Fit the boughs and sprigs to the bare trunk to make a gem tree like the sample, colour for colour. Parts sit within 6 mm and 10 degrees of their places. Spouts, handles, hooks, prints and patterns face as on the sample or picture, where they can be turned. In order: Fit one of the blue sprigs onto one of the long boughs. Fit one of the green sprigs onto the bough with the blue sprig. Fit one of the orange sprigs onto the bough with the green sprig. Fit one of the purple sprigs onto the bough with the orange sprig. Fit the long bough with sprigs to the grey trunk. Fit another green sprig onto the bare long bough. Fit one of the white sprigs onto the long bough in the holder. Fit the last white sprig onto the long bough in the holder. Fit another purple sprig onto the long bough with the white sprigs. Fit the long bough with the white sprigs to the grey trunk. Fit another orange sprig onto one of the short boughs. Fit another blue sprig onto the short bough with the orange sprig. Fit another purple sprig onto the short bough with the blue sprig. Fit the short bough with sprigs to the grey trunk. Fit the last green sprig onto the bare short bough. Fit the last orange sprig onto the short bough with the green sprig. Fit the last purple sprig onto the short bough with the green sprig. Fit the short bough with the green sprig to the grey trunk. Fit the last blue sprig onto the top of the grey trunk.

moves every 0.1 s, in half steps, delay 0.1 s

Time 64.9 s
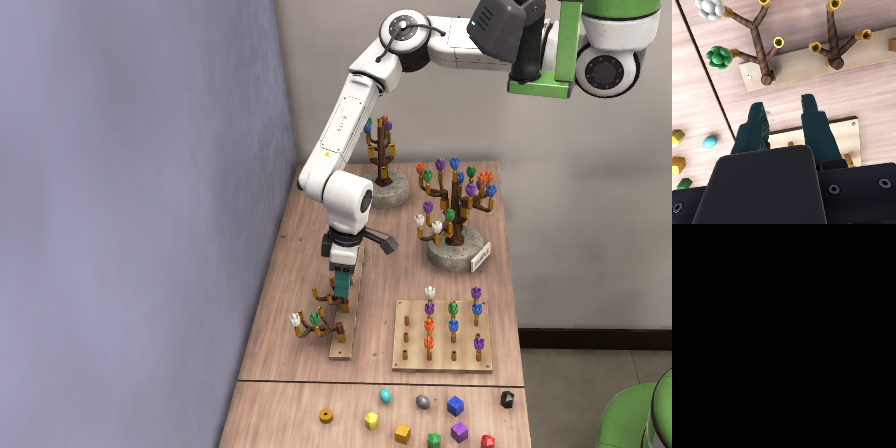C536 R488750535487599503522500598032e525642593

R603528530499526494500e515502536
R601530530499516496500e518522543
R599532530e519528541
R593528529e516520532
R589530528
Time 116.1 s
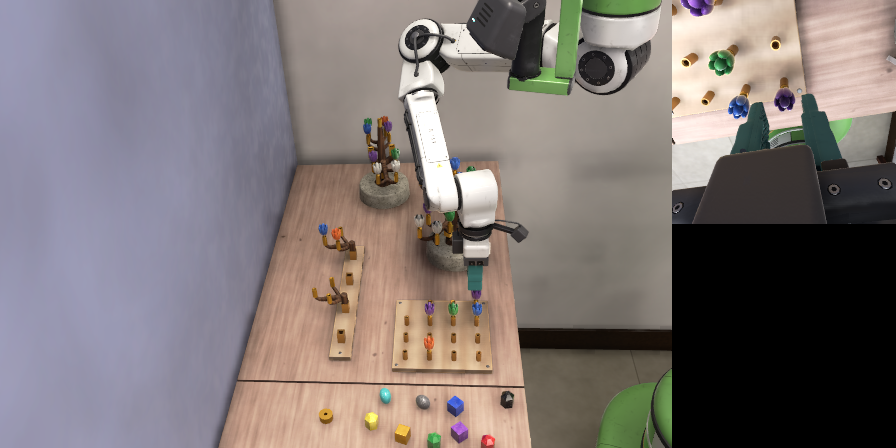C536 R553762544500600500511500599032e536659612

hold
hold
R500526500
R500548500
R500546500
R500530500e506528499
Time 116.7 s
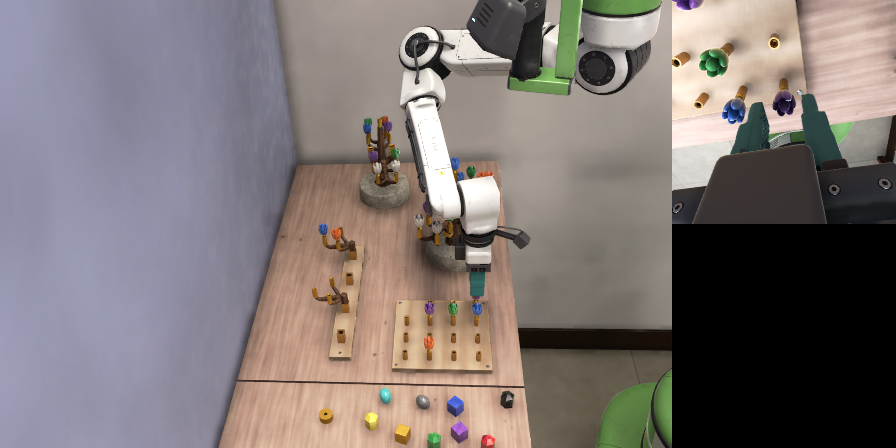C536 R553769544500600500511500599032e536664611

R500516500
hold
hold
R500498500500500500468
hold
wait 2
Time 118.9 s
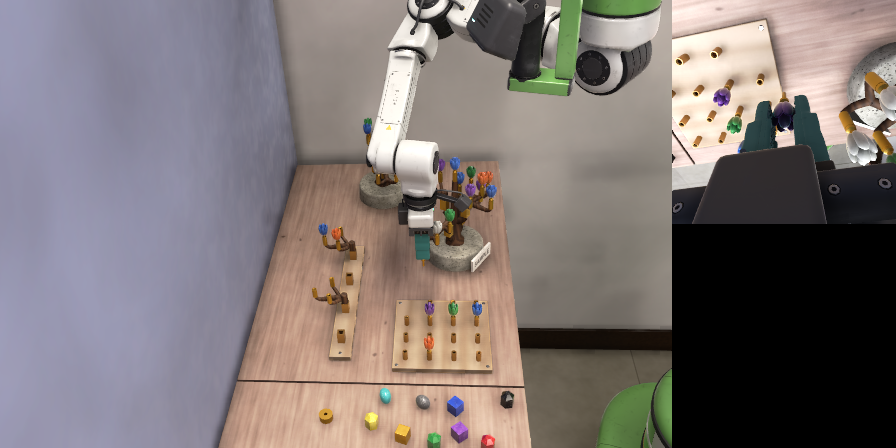C536 R521749560501600500511500599020e543640622

R418498566
R420498568
R424498572500500500500
R425500575
R429502577500500498500
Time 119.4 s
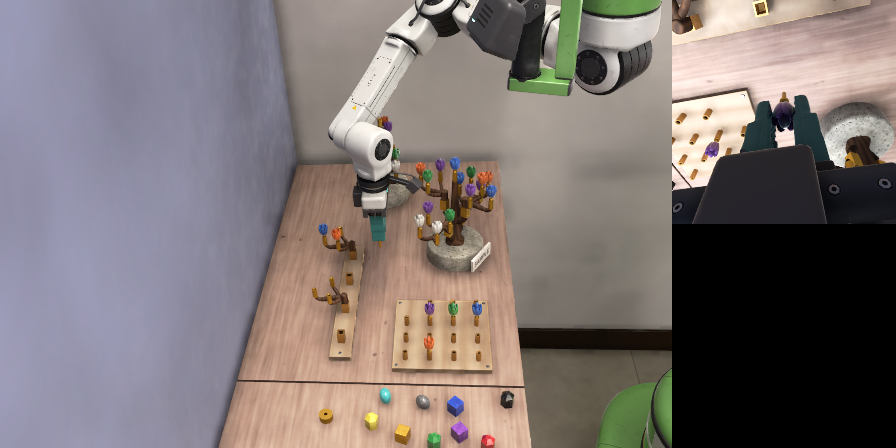C536 R498748580502600500511500599020e547644626

R433502580
R439502581
R447504578
R459502563
R473502547
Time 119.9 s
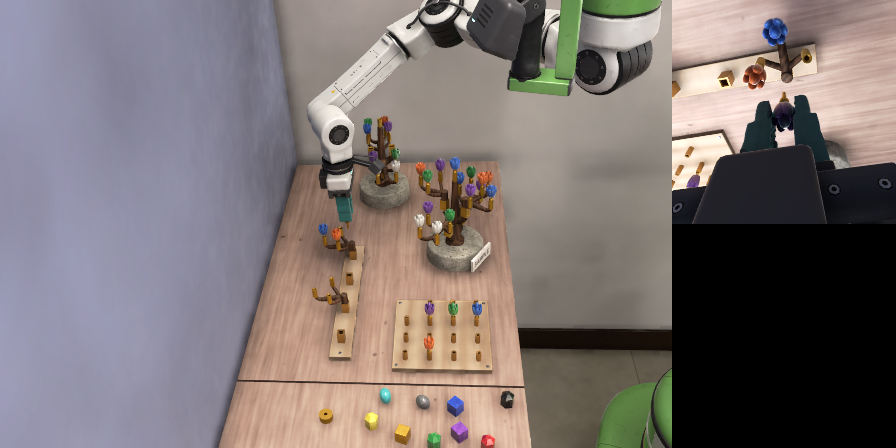C536 R483749598503600500511500599020e548651627

R487500524
hold
hold
hold
R500514498502500498500
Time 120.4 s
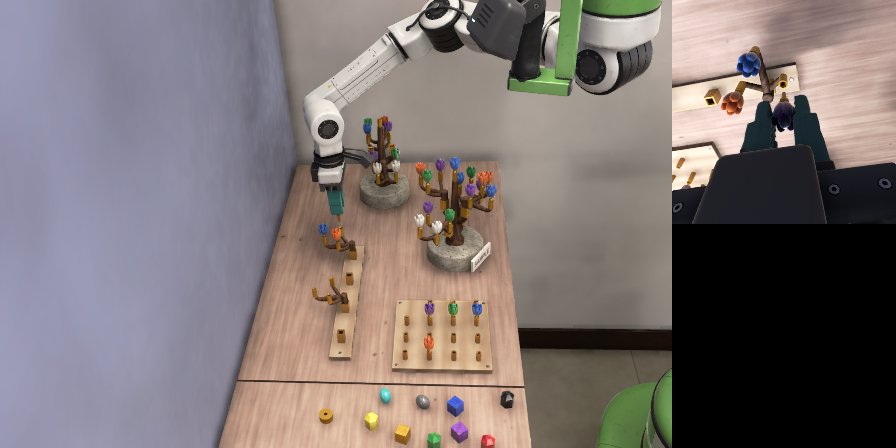C536 R481749603503600500511499599020e548652627

R498530498504500499500
R498532498
R500522500
R502522502
R501524504
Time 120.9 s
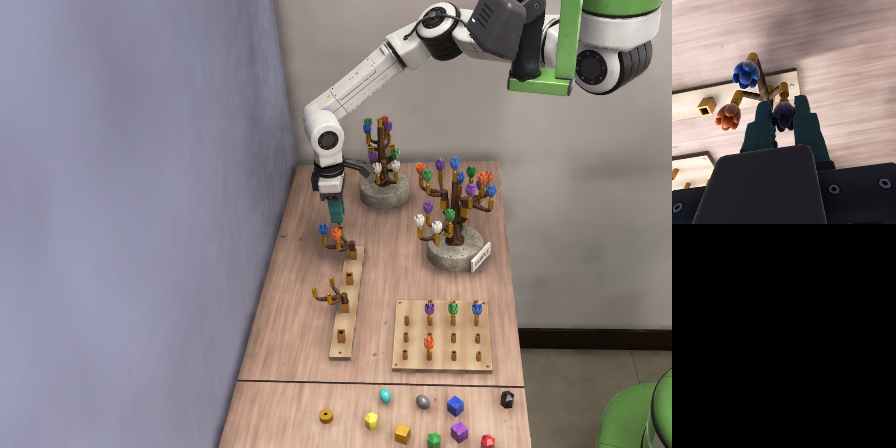C536 R481756603504600502511498599020e546656625

R504522503
R504518501
R502512500
hold
hold
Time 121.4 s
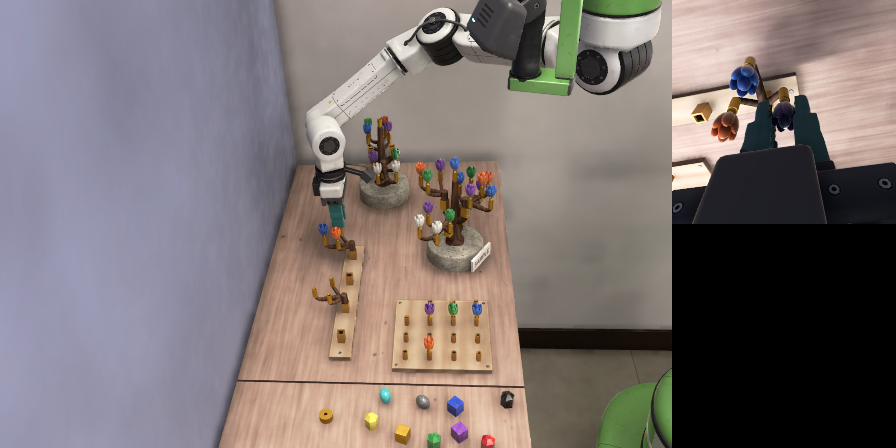C536 R481759603503600502512498599020e546658624

R502502498497498504500
R502498498495498505512
R502498498
hold
R500498498
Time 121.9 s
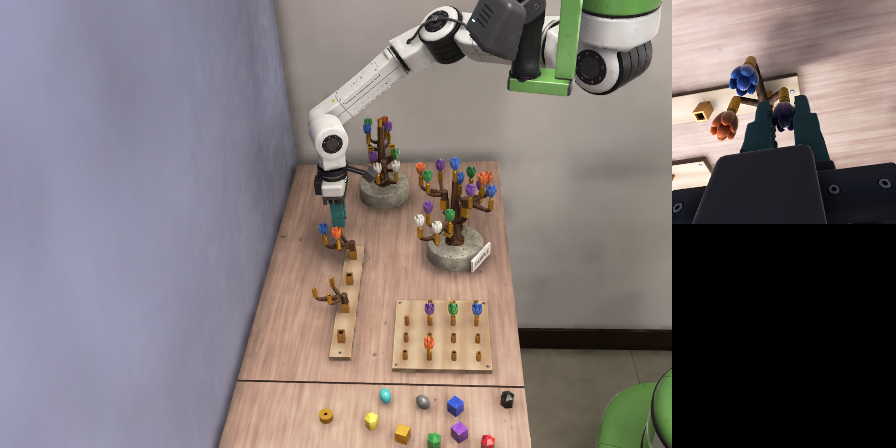C536 R481759603501600500511500599026e548658626

hold
hold
R500494500
R500476500
R504456501500500500495
R515456506
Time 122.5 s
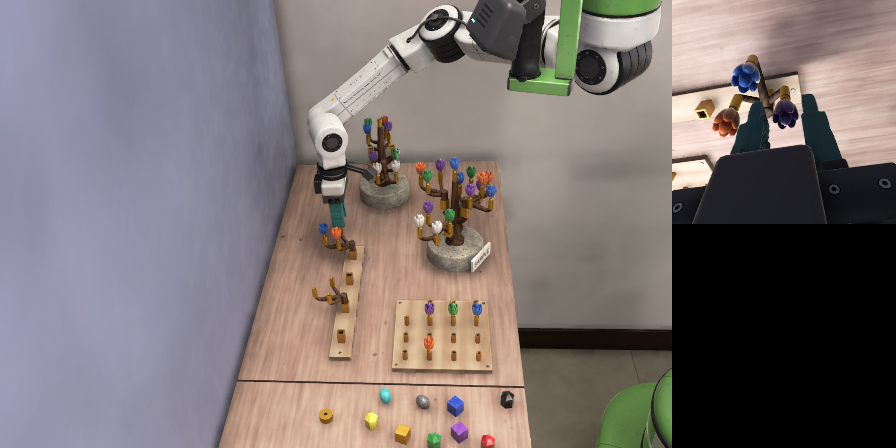C536 R481756603501600500511500599032e548655627

R530470514
R545502512502502498500
R550530503
R533552478501500496500
R510560459
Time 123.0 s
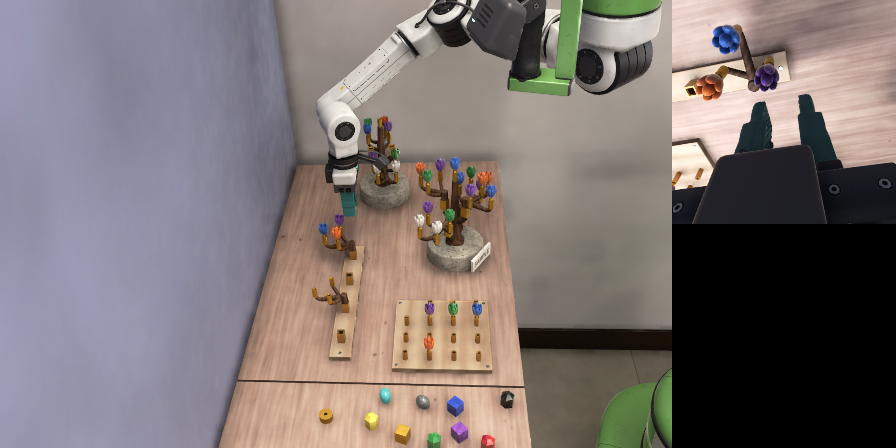C536 R490755604502600501511499599027e553653631

R495550451502500498500
R487532460502500498500
R489514478
hold
R500498500
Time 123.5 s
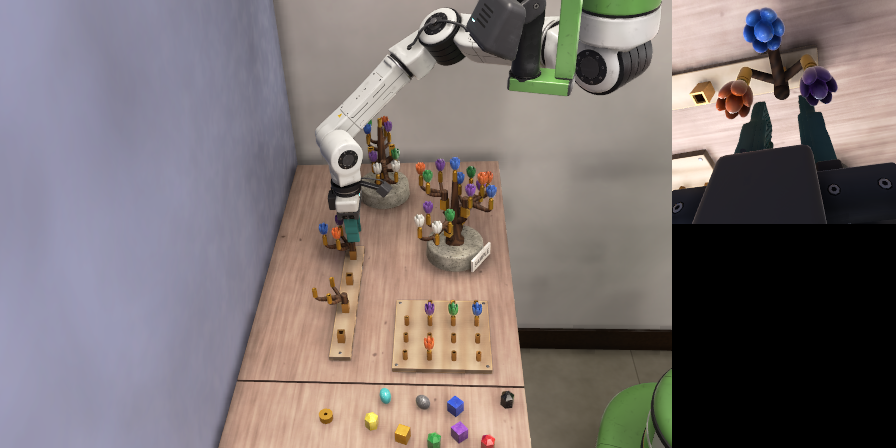C536 R489764595504600502511498599027e547659625

hold
R500502500
R500520500498502502500
R500538500496502501500
R500540500
R502530500
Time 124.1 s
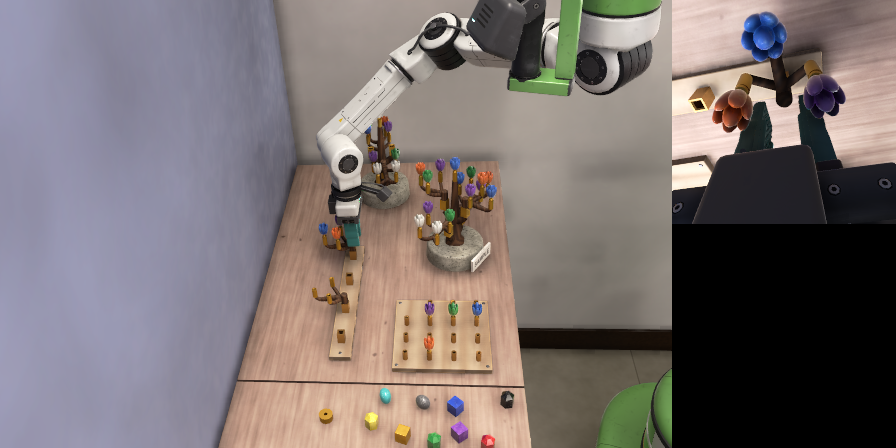C536 R489770595503600500512500599027e548664625

R502516500
hold
hold
R500498500500500500473
hold
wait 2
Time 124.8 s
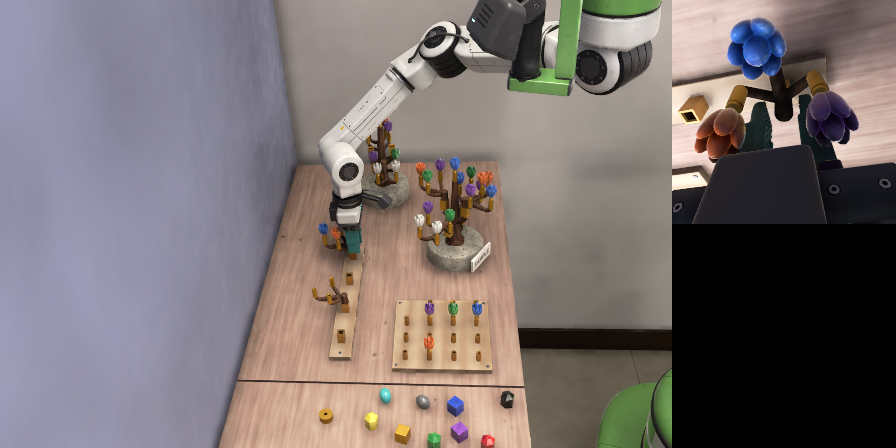C536 R489773595503600500512500599026e548665624

hold
hold
R500494500
R500474500
R500450500500502500500
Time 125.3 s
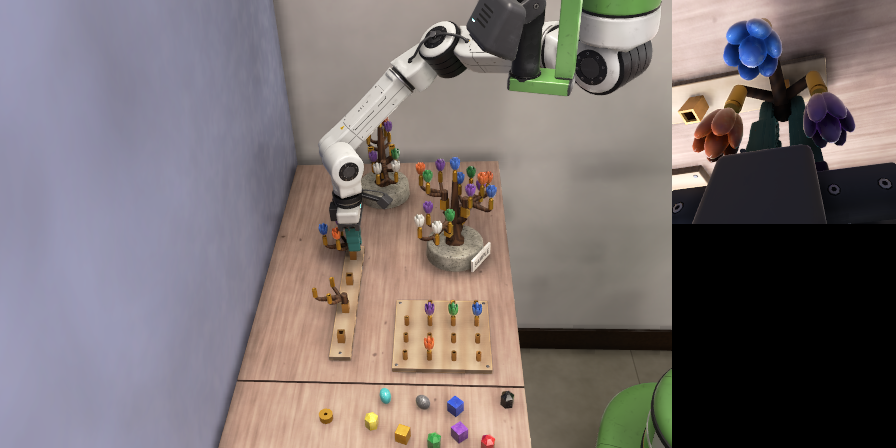C536 R489772595503600500512500599014e548664625

R502438500500512500500
R506438503500522500500
R509444507498530502500
R513452512500536502500
R518460517500538500500
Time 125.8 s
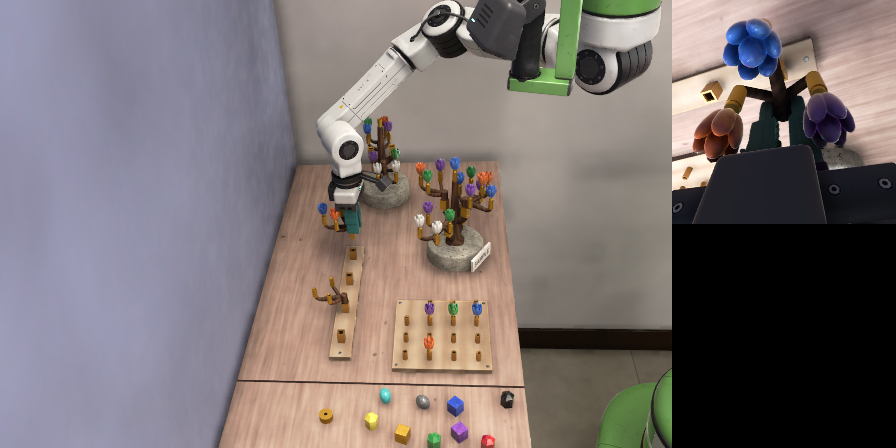C536 R490757597502600499529500596014e551653630

R520462519500538500500e520462519
R521464523500538500500e522462519
R521466525500538500500
R521468525500538500500
R521470525500538500500
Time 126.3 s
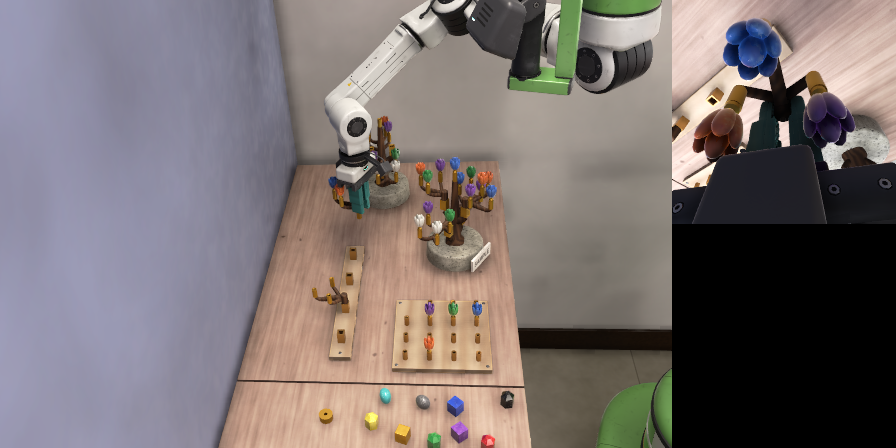C536 R496748602502600499561500579014e557644635

R521468527500538500500
R522470529500536500500
R522470531500536500500
R520472529500538500500
R520472531500538500500
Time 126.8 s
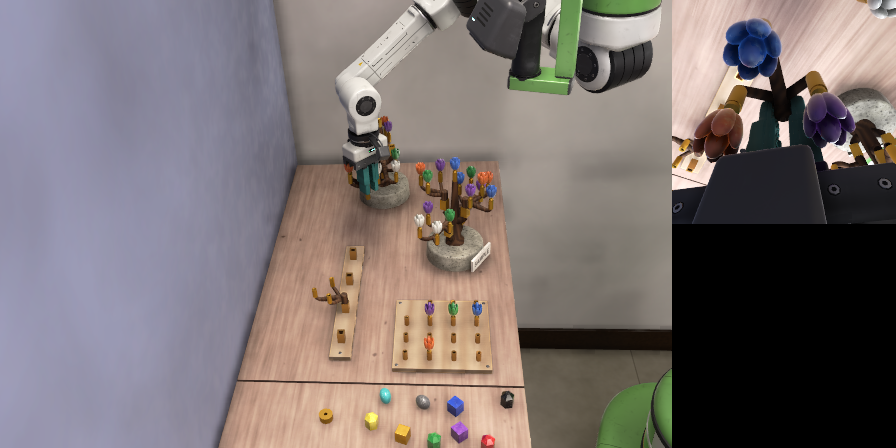C536 R501740610501600498584500554014e565636640

R520474533500538500500
R519474535502538500500
R519474535502538500500
R518474535500536500500
R517476537500536500500
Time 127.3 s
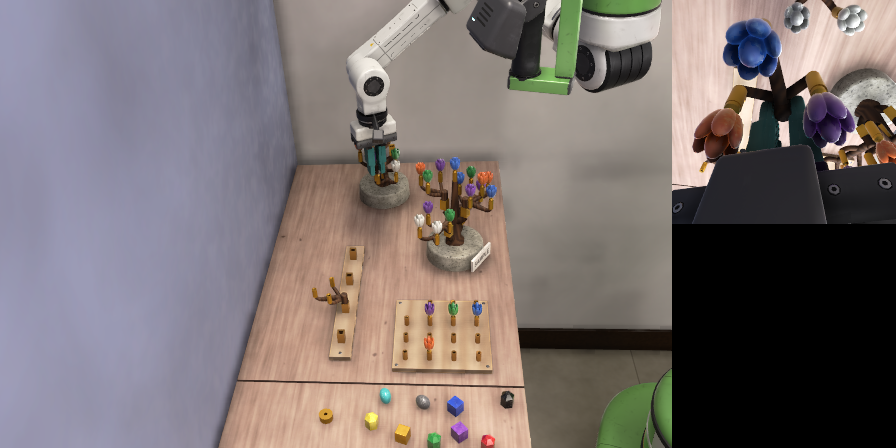C536 R506733619500600499598500522014e573630643

R517476537500538498500
R517476537500538498500
R515478538502538500500e535498513
R515480538502538500500e535500513
R515480540500538500500e527492508
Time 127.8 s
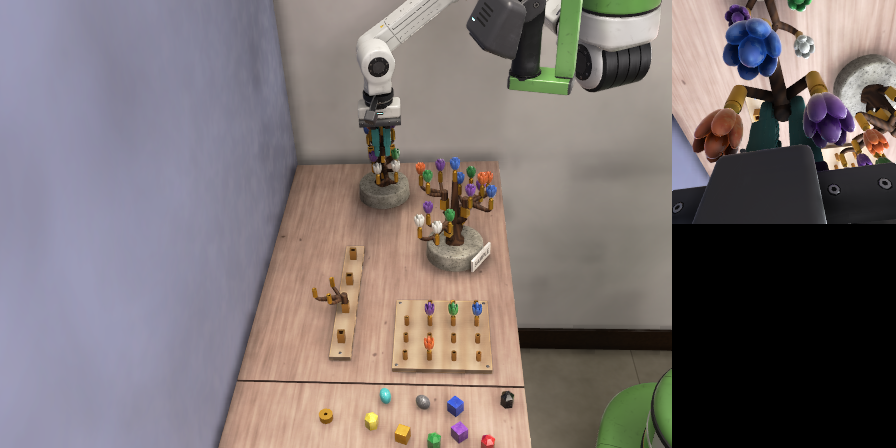C536 R511727630500600499599500483014e581628646

R513480540500538500500
R513482540500536500500
R512482542502536500500
R510484544502538500500
R508486543500538500500e521504507
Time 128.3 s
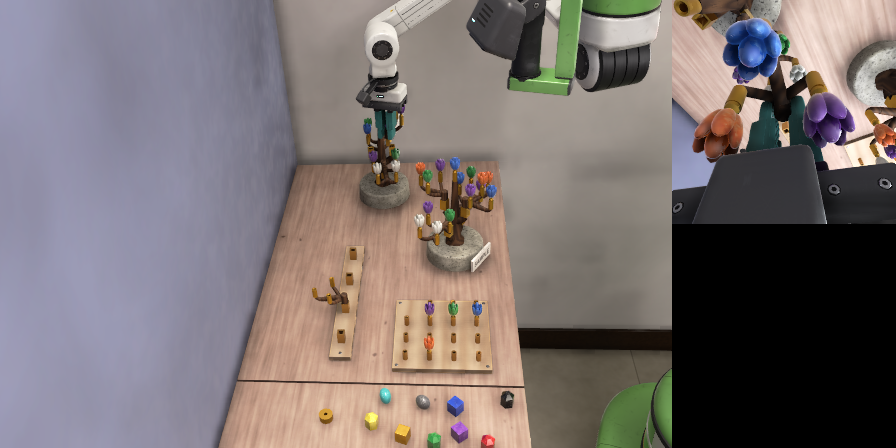C536 R514723640499600499589500454014e587624647

R508488543500538500500e523514509
R510490544500538498500e517510506
R508492543500538498500
R506494545502538500500
R504500547502536500500
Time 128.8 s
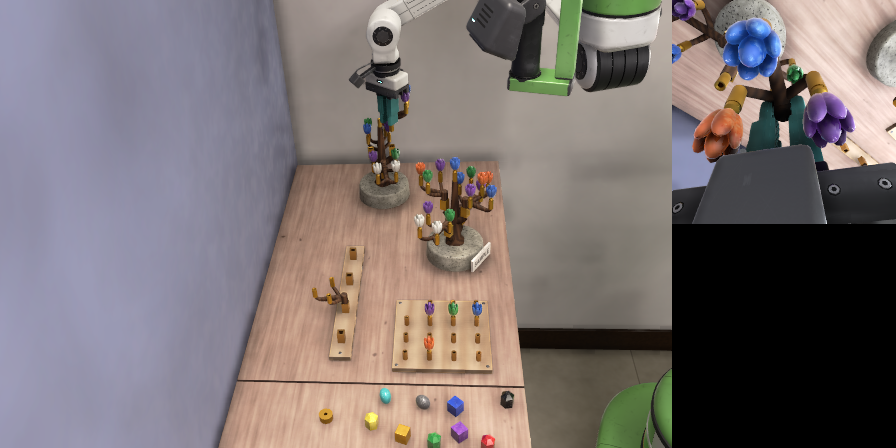C536 R516720651500600499567499426014e591626648

R502504545502536500500
R500512542500538500500
R499520538500538500500
R500530532500538498500
R498534526500536498500
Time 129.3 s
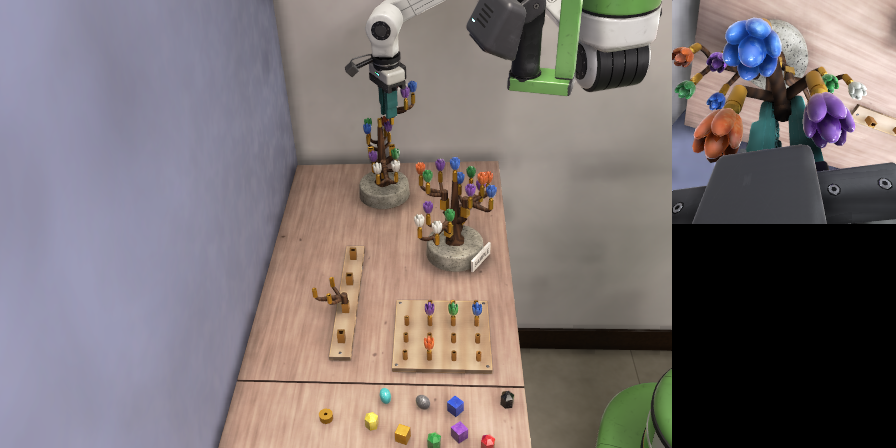C536 R516724663500600499538500408014e589631649

R500538518502536500500
R500538512502534500500
R499530506500528500500
R500522502500520500500
R500510500e502514502
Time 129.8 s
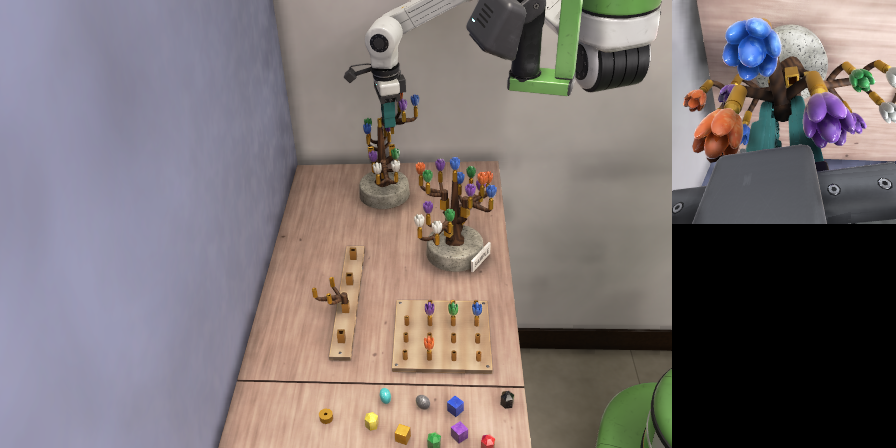C536 R515733666500600500509499400014e587637649

R500502500e504512503
R500500500500500500500e502502500
hold
hold
R500508488
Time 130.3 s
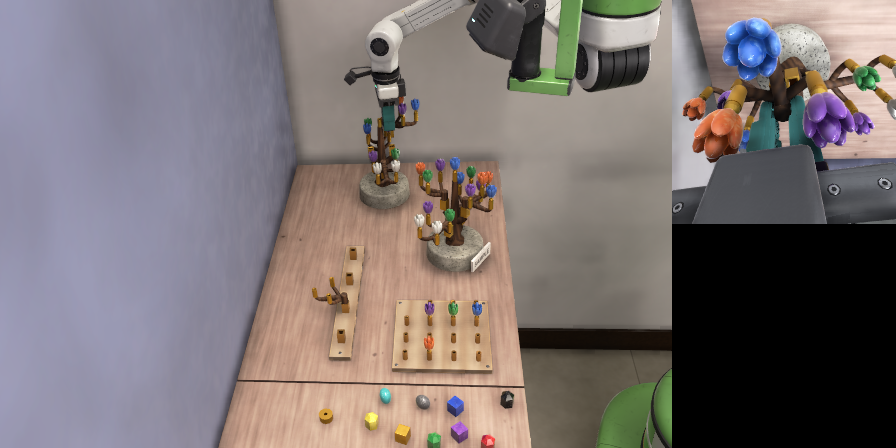C536 R515734666500600500507500400014e587638649

R497518479
R496520483500500498500
R499516494
R500516500
R500518500
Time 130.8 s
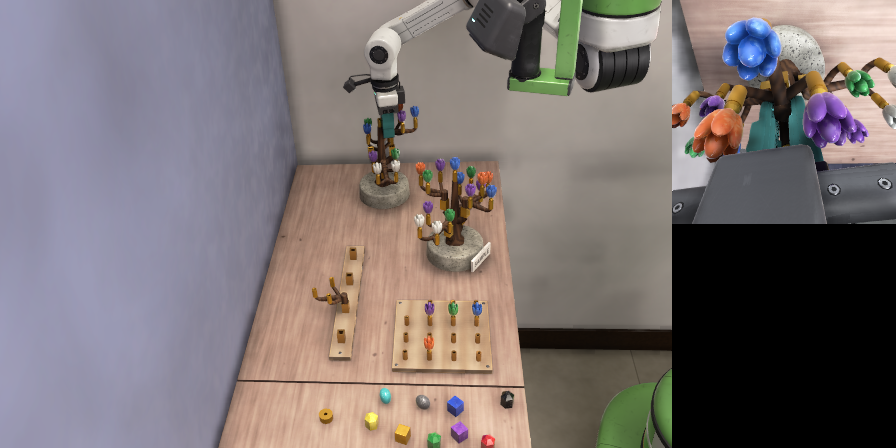C536 R515739664501600500507500400014e585640649

R500524500
R502530500e502530502
R502530498e504536503
R502526498
R502518498
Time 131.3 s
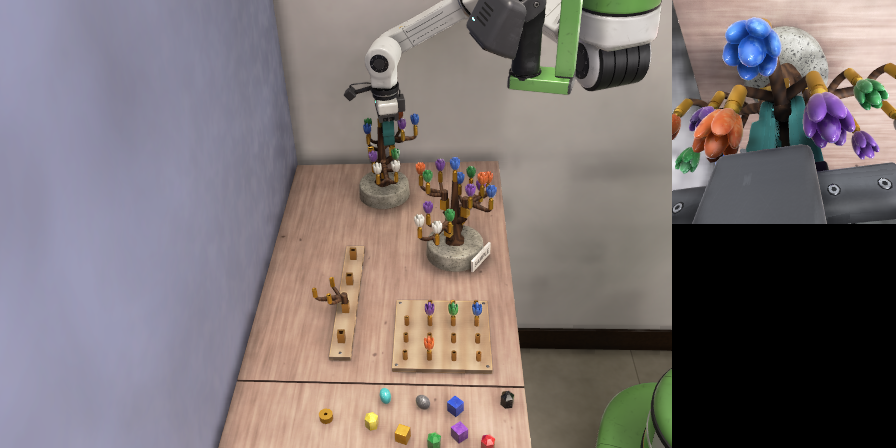C536 R515744664501600500507500400014e585646649

hold
hold
R502506498
R502500498500500500513
hold
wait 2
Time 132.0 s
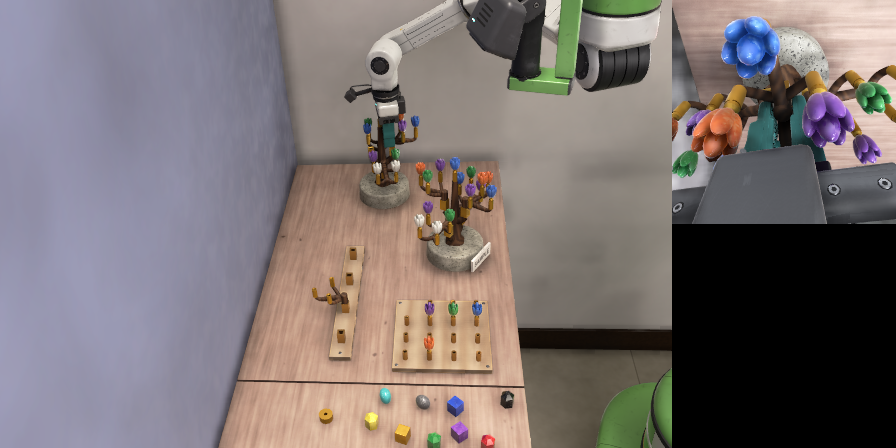C536 R515744663501600500507500400025e586646649

hold
R500498500
R500494500
R500472500
R500444500500500500505
R500418500500496500500
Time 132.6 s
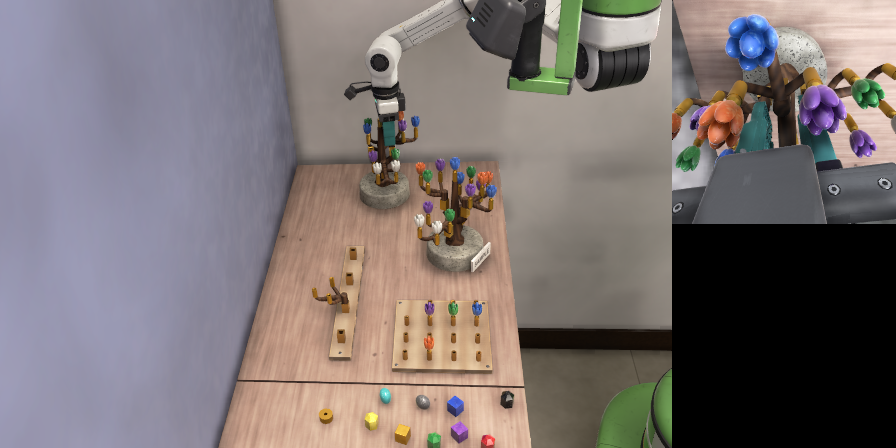C536 R515739663501600500507500400027e587642649

R502404498498488500500
R499402494498476500500
R500408488500466500500
R497412475500462500500
R497416465500460500500
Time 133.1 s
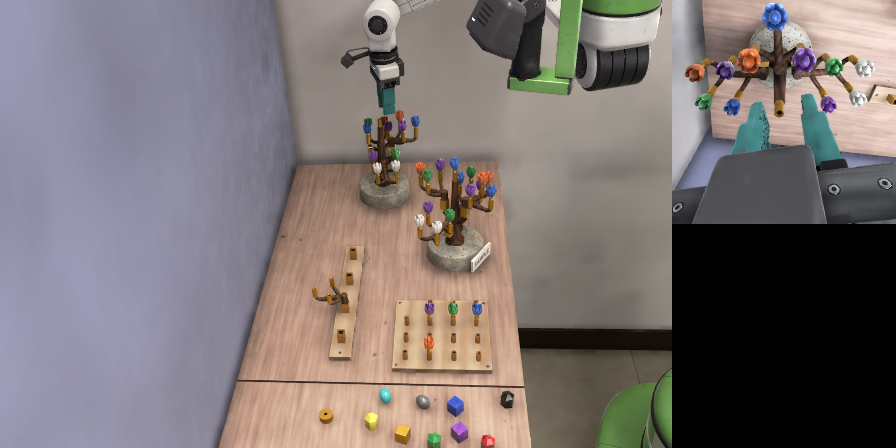C536 R515714661500600500529500404032e591627649

R497428451500460500500
R497442435500462500500
R499460421500462500500
R500478413498460498500
R502494411498460498500
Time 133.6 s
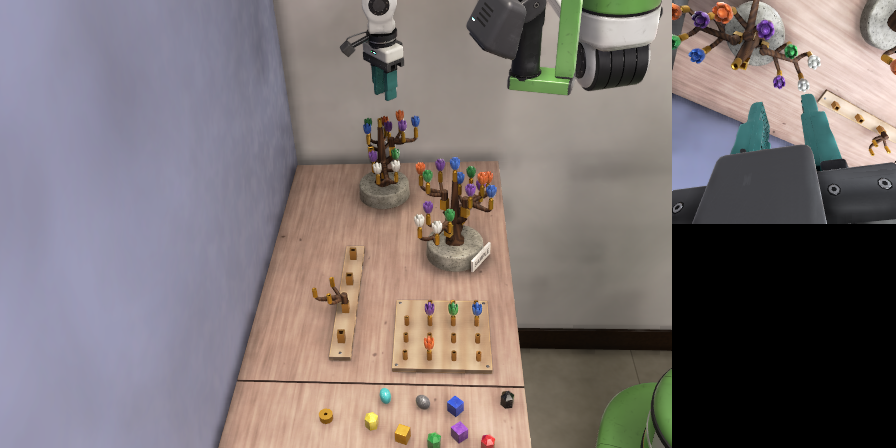C536 R514701643500600500562500421032e593617646

R502504409500462500500
R504512410500462500500
R506520412498462500500
R508526414498462500500
R510530415500460500500
